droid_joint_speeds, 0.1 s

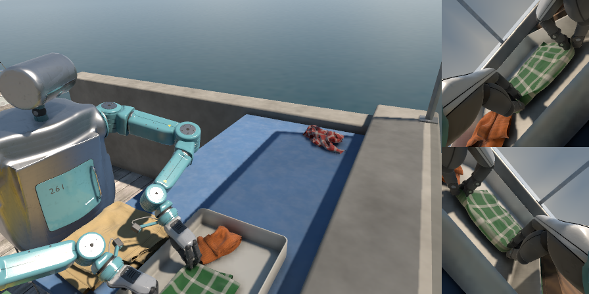R joints 87 34 -98 103 23 -58 77, 602 -97 32, 25 2 -97, 94 25 25, 0, tips 13 34 125, 21 47 125, 5 50 126. L joints 89 27 -102 104 22 -71 90, 588 71 31, 25 2 -97, -96 9 -25, 0, tips 15 -35 125, 21 -49 125, 4 -48 126. Torso joints 233. Base. Camera 1052 -414 752, -51 73 -46, 82 57 -3

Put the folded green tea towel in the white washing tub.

[0.02, -0.01, -0.01, -0.02, 0.10, -0.02, -0.05, 1.00, 0.000, 0.000, 0.000, 0.000, 0.000, 0.000, 0.000, 0.000, 0.000, -0.02, -0.01, 0.02, -0.02, 0.09, 0.02, -0.02, 1.00, 0.000, 0.000, 0.000, 0.000, 0.000, 0.000, 0.000, 0.000, 0.000, 0.000, 0.000, 0.000, 0.00]
